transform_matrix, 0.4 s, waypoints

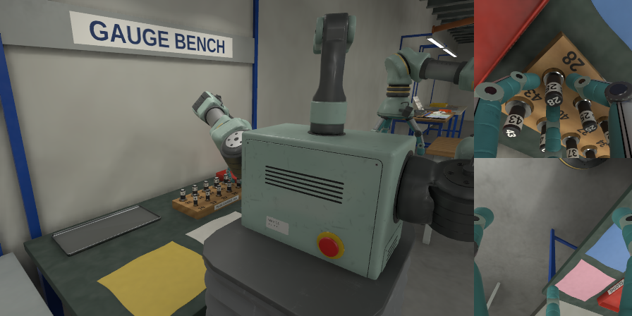R 453 -21 1181, 0 0 -100, 0 100 0, 141, tips 0 -79 147, 68 39 147, -68 39 147. L 458 590 930, -3 3 -100, -26 -96 -2, 35, tips 0 25 147, 22 -13 147, -22 -13 147. Base. Camera -482 -213 1372, 73 63 -26, 65 -76 0
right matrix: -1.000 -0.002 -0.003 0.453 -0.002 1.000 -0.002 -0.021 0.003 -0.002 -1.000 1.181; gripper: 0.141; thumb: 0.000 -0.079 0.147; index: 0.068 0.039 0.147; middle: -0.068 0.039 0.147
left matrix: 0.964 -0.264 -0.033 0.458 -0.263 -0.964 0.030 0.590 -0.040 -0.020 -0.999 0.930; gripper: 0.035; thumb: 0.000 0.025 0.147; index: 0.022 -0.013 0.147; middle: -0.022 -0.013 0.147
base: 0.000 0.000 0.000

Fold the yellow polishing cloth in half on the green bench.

right matrix: -0.985 -0.172 -0.003 0.442 -0.172 0.985 -0.004 -0.022 0.004 -0.004 -1.000 1.161; gripper: 0.108; thumb: 0.000 -0.065 0.147; index: 0.051 0.029 0.147; middle: -0.051 0.029 0.147
left matrix: 0.964 -0.264 -0.034 0.457 -0.263 -0.964 0.030 0.585 -0.040 -0.020 -0.999 0.987; gripper: 0.034; thumb: 0.000 0.026 0.146
